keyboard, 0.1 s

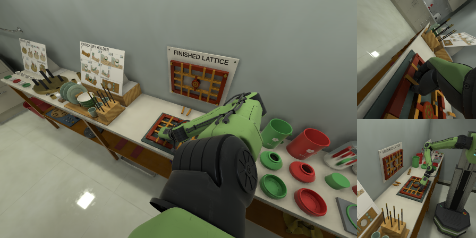R -67 669 437, 11 96 27, -89 -3 46, 7, tips 15 38 124, 24 59 125, 7 60 125, -10 37 62. Base. Head -65 48. Camera 705, 0 74 67, 100 0 0

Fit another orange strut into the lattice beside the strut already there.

> a2 s1 x7
